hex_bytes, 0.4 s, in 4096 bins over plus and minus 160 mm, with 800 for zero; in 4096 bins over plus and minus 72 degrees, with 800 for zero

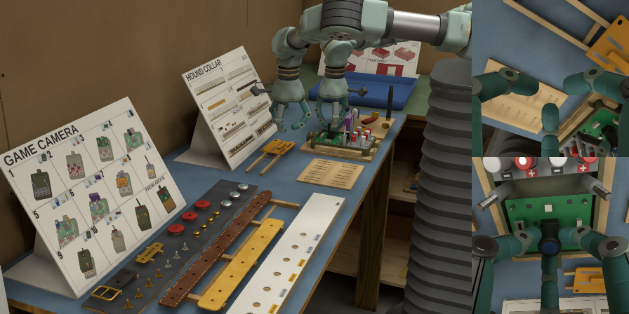R 290 585 1672, 1 100 1, -86 1 -51, 21, tips 0 -19 147, 16 9 146, -17 8 147. L 138 551 1530, 0 100 0, -58 0 81, 27, tips 0 22 133, 18 -10 132, -18 -11 133. Base. Camera 663, 0 38 92, 100 0 0

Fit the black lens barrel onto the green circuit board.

7FE7F97EE7F7801331CE48007DE8058268178047E3817804800800800800800800CED800800800800800800800800800800800800
